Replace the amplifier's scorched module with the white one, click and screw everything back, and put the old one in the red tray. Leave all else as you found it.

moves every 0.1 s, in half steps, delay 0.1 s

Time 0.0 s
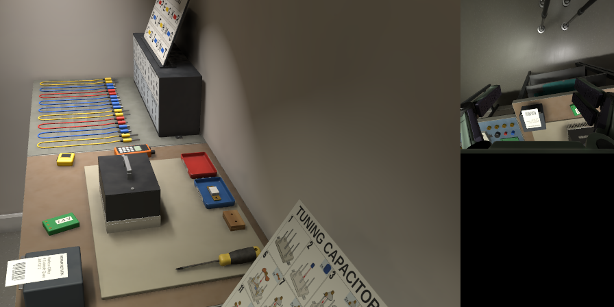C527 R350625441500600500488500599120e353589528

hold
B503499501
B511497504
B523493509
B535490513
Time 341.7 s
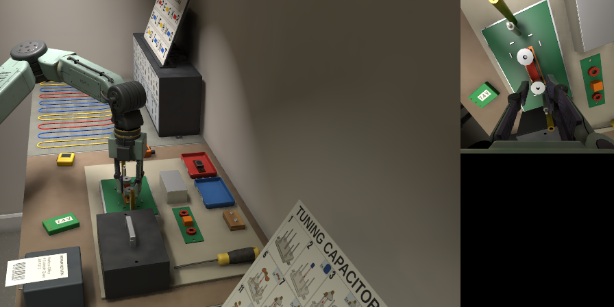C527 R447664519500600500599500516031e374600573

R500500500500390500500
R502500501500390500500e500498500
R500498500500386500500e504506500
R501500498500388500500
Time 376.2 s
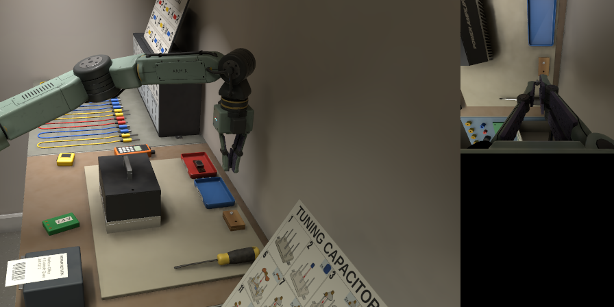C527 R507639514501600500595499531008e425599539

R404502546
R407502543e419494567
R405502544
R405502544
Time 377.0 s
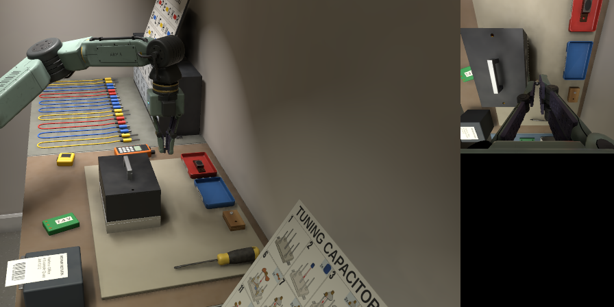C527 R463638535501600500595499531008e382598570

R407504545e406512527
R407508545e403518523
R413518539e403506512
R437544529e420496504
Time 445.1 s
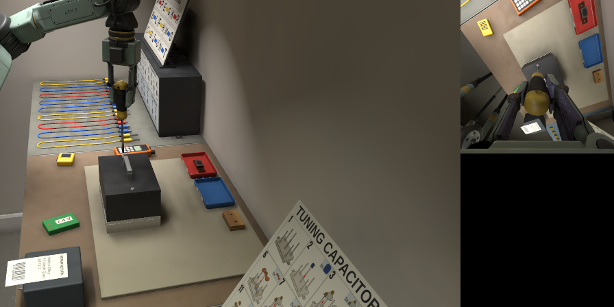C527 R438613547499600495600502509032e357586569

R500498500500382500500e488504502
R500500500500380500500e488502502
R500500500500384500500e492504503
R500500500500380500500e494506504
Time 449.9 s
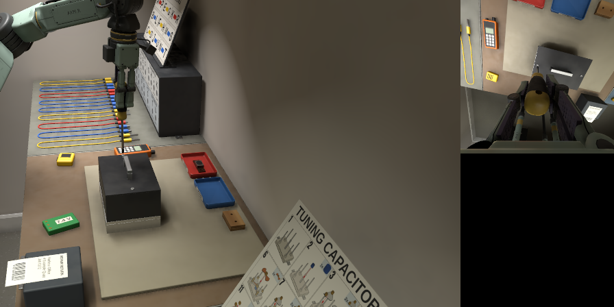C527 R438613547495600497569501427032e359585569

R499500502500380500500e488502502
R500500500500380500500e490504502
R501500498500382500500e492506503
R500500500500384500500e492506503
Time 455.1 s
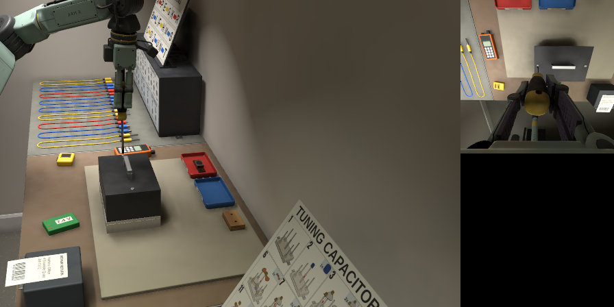C527 R438614547495600498551501414032e360585568

R499500502500380500500e492506503
R500500500500382500500e490502502
R500498500500380500500e490502502
R498500499500384500500e491508505
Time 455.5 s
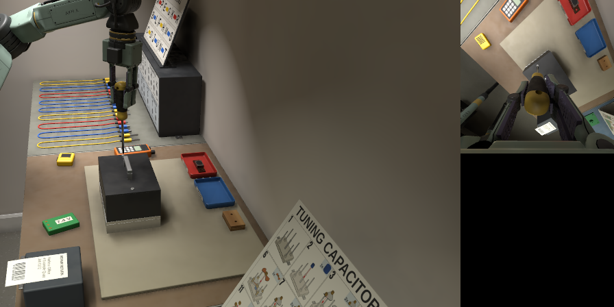C527 R438613547498600495599501487032e357586569

R500500500500382500500e491510505
R500500500500380500500e492506503
R500500500500382500500e489500500
R500500500500382500500e494500499
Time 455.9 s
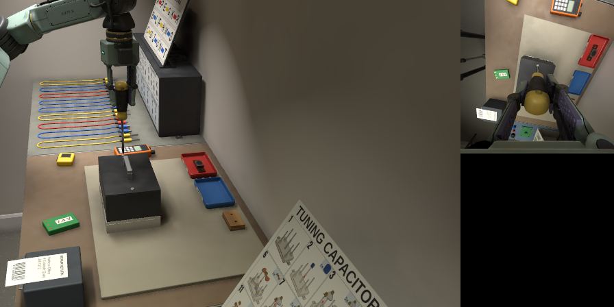C527 R438614547502600495579501561032e356587570

R500498500499382502500e496500500
R500498500500384500500e500500500
R500500500500384500500e498498499
R500500500500382500500e501496498
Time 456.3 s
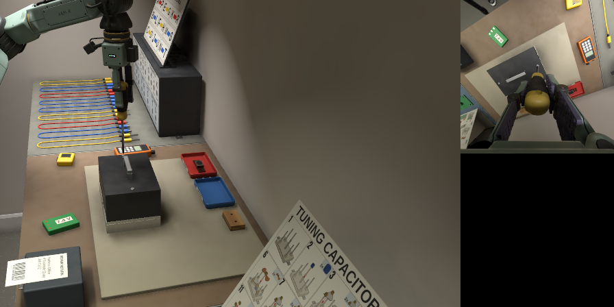C527 R438614547505600499491501600032e354587569

R500500500500382500500e505498498
R501500498500384500500e511502500
R500500500500380500500e510496498
R500498500500382500500e510496498
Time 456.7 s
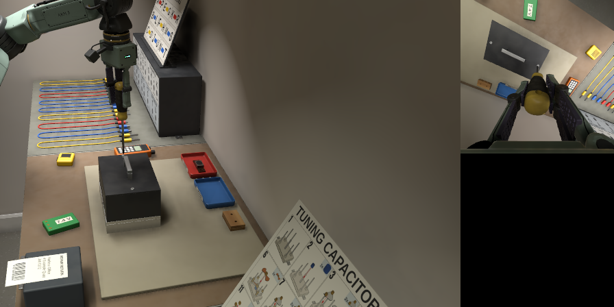C527 R438614547504600503417501556032e356586569

R500498500500380500500e511492496
R500502500500390500500e510494498
R498508499500430500500
R500514500500484500500
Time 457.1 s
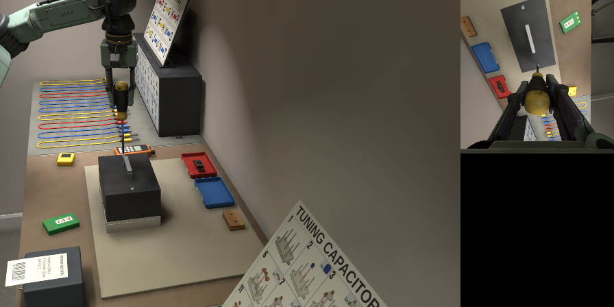C527 R438614547500600505401501486032e357585569

R500510500500544500500
R500504500500594500500e508536517
R500502500500616500500e501528513
R500502500498618499500e495514507
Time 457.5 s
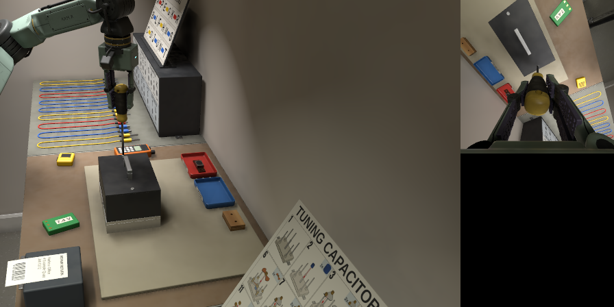C527 R438615547503600504408501540032e358591571

R500502500500620500500e490506502
R500502500500618500500e496510505
R500502500500620500500e500512504
R502502501499620502500e499504502
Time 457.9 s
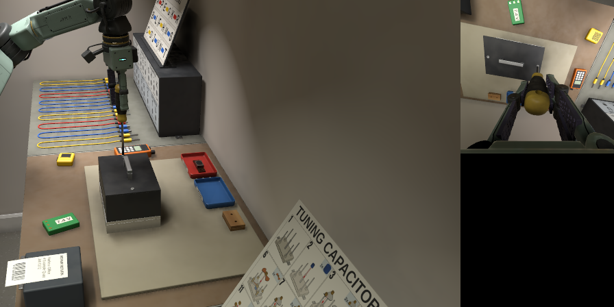C527 R438615547505600501463501593032e357592572

R500502500499622502500e502504501
R500502500500618500500e502502501
R500502500498620499500e504502502
R500502500500618500500e505496498
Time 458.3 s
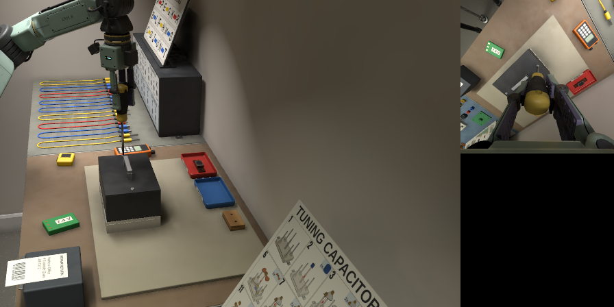C527 R438615547504600497551501586032e358593572

R501502498500618500500e504490495
R500502500500618500500e510496498
R500502500499618502500e512498498
R500502500499618502500e510494498
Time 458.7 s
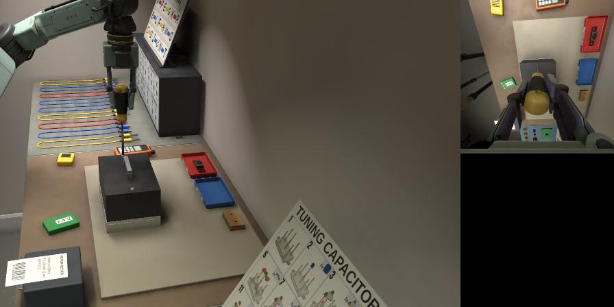C527 R438615547499600495600501505032e360592572

R500502500500620500500e506490496
R500502500500620500500e510496498
R500502500499618502500e508496497
R500502500499618502500e504492495
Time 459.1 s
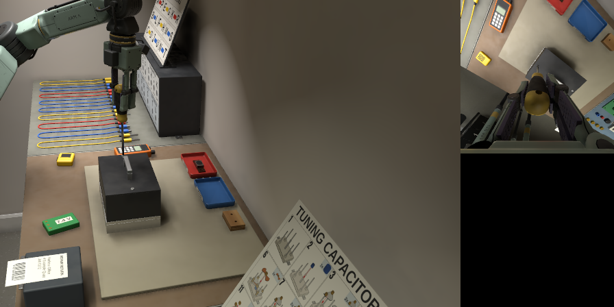C527 R438615547495600498565502424032e362590571

R500502500500618500500e509510504
R500502500500610500500e512518507
R502502501499570502500
R500502500500526500500
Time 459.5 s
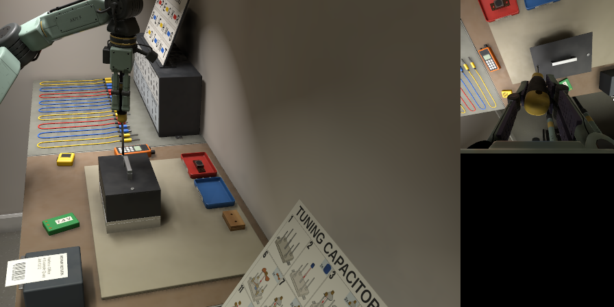C527 R438615547495600502498501400032e364592572

hold
hold
R500494500e495488496
R500488500500492500500e495480491
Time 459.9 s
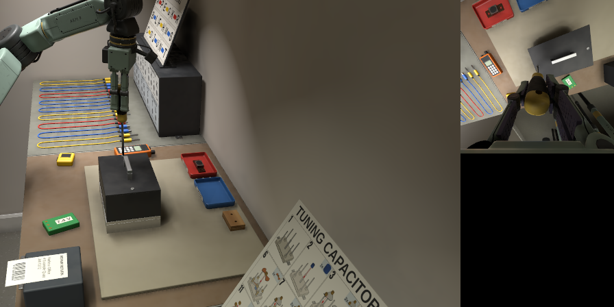C527 R438615547495600502495501400032e363592571

R500488500500450500500e484468487
R500496500500404500500e476458481
R499498502500384500500e480472487
R499498502501382498500e486492496
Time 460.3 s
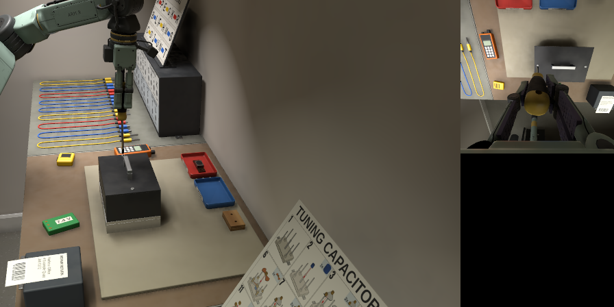C527 R438614547495600498552502415032e360585568

R499500502500382500500e492504503
R500500500500384500500e492506503
R501500498500380500500e492506503
R500500500500382500500e491508505
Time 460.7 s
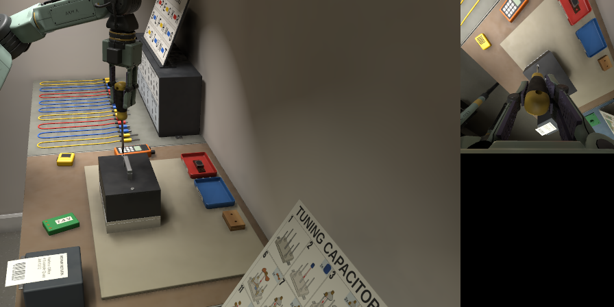C527 R438614547498600495599501488032e358586569

R500500500500384500500e490504502
R500500500500384500500e490504502
R500498500500380500500e491502500
R500498500500380500500e495504502
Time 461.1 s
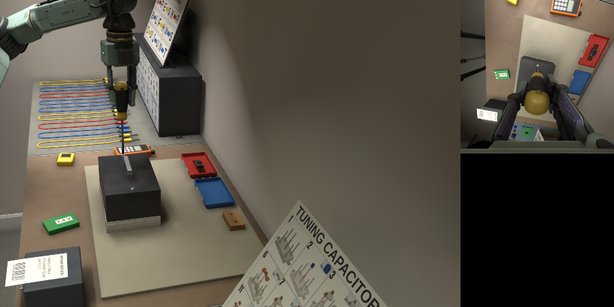C527 R438614547502600495573501568032e355587569

R498500499500380500500e495502502
R498500499500382500500e497502501
R500500500500380500500e499496497
R500500500500380500500e502494496
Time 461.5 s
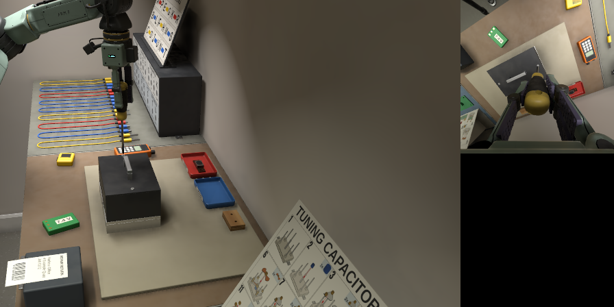C527 R438614547505600499502501600032e354587570

R500498500500384500500e506500501
R500498500500380500500e509498500
R500500500500380500500e510494498
R500500500500384500500e512498498
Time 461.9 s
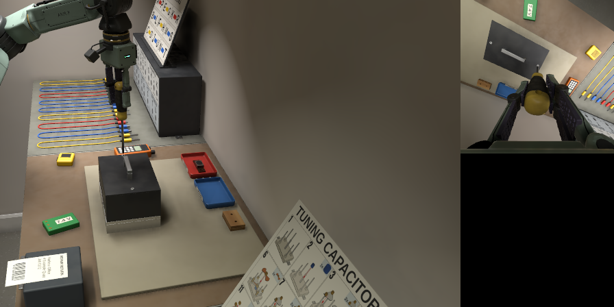C527 R438614547504600504417501556032e356586569

R500500500500382500500e512496497
R500502500500388500500e511494496
R500508500500432500500
R500512500500486500500
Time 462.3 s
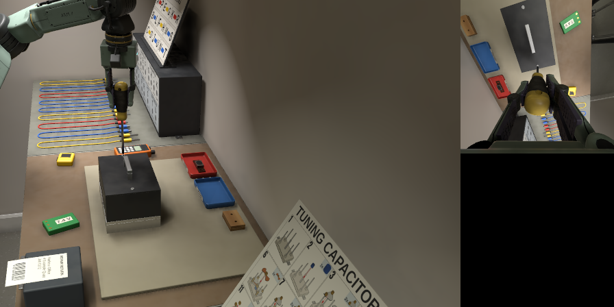C527 R438614547500600505401501485032e357585569

R500510500500546500500
R500504500500594500500e510536517
R500502500498614499500e502526512
R500502500498618499500e493514506
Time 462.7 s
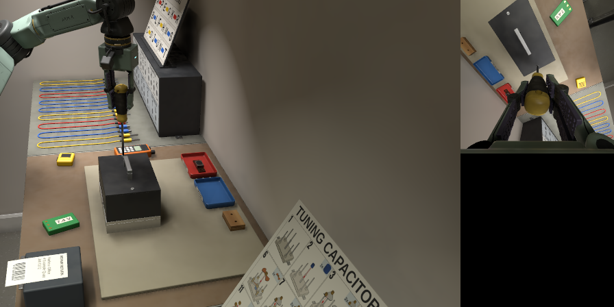C527 R438615547502600505405501530032e358590571

R500502500500618500500e490506502
R501502498500620500500e496508505
R500502500499620502500e499512506
R500502500499618502500e499506502
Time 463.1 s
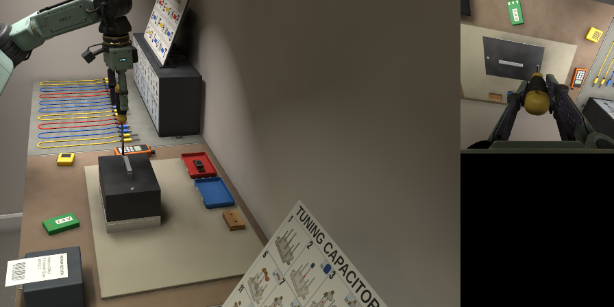C527 R438615547505600501475501597032e357593572

R500502500497618501500e496498498
R500502500497618501500e502500501
R500502500500618500500e507506503
R500502500500618500500e506502501
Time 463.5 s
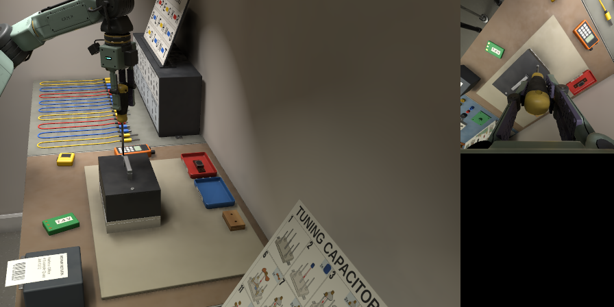C527 R438615547503600496559501581032e358593572

R500502500499620502500e506492496
R500502500499618502500e510496498
R500502500499618502500e510496498
R500502500499620502500e508492497
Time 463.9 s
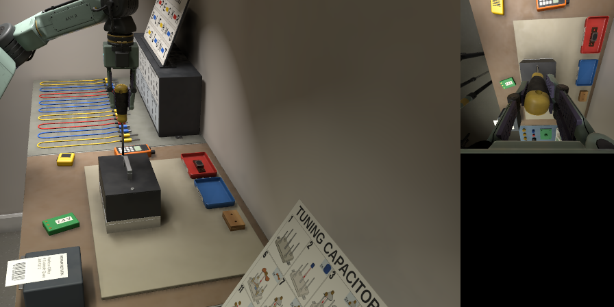C527 R438615547499600495600501504032e360592572

R500502500500620500500e506490496
R500502500500618500500e505488493
R500502500499618502500e508496497
R500502500499620502500e507498499
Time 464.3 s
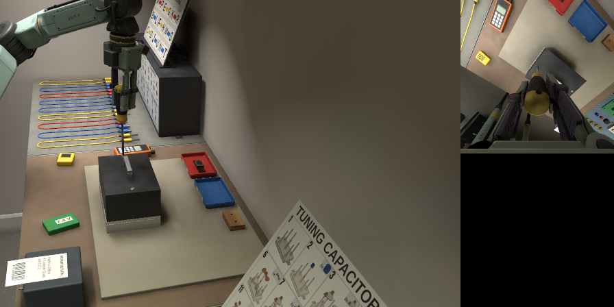C527 R438616547495600498565501424032e361590571

R500502500499618502500e514512504
R500502500500610500500e515518506
R500502500500568500500
R500502500500526500500
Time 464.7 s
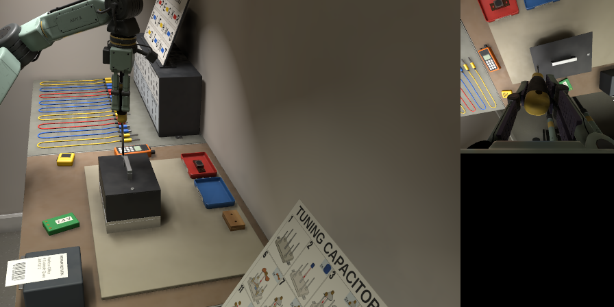C527 R438616547495600502497502400032e364593572

Re498498499
hold
hold
R500494500
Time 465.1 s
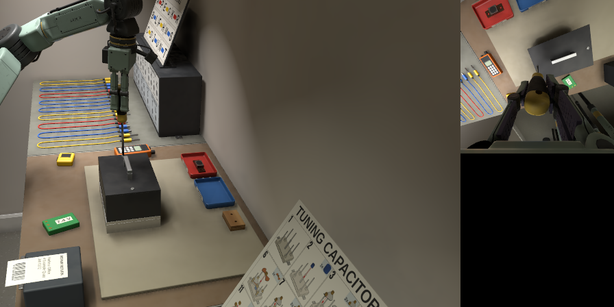C527 R438616547495600502495501400032e363592572

R500488500500490500500e496484494
R500488500500450500500e484466487
R500494500500406500500e476456481
R499498502500384500500e480472487
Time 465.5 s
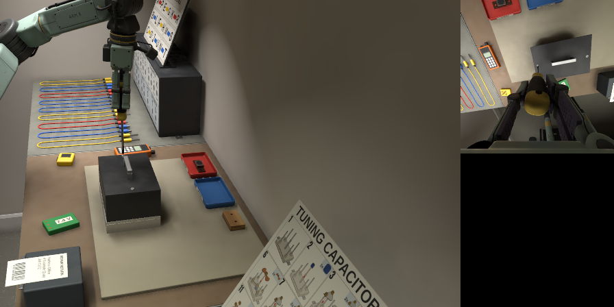C527 R438614547494600500532502405032e361586569

R499500502500384500500e486494496
R500500500500380500500e489500500
R500500500500384500500e492506503
R500500500500384500500e491508505
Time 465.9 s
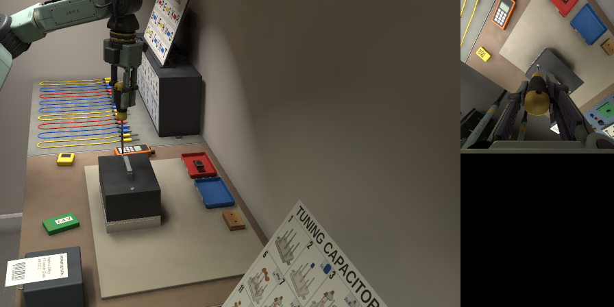C527 R438614547497600495594501465032e358586569

R500500500500382500500e491508505
R500500500502382501500e490504502
R500500500502380501500e488502502
R500498500500380500500e490502502
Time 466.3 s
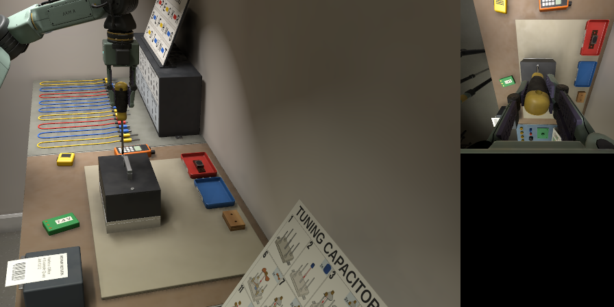C527 R438614547501600495586501551032e356586569

R500498500500382500500e492504503
R500500500500380500500e495504502
R500500500500382500500e496502500
R500500500500382500500e498500499
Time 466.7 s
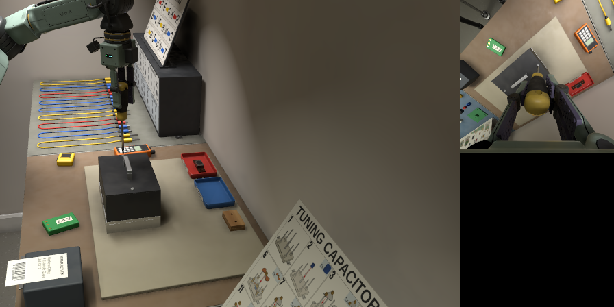C527 R438614547505600498514501599032e354587570

R500500500500382500500e503498499
R500498500500380500500e507498499
R500498500500380500500e506494496
R500500500500380500500e508496497
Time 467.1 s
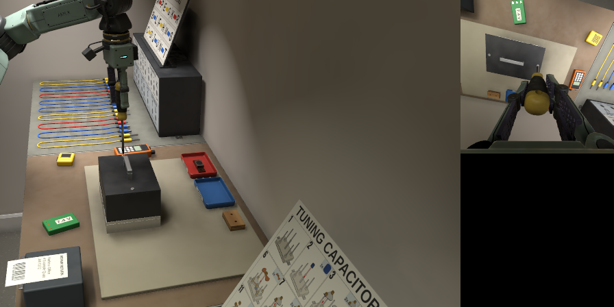C527 R438614547504600502431501572032e355586569

R500500500500382500500e510496498
R500500500500382500500e512496498
R501500498500390500500e513498499
R500508500500430500500
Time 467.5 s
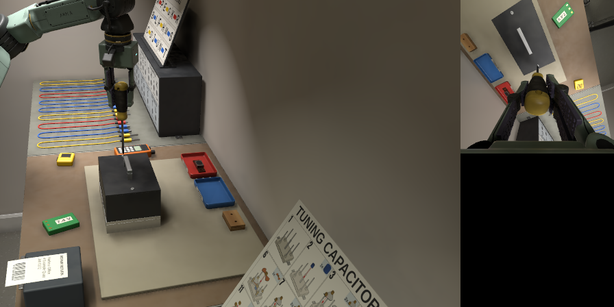C527 R438614547501600505400501495032e357586569

R500514500500482500500
R500510500500546500500
R500504500500592500500e506532516
R500502500500612500500e500524511
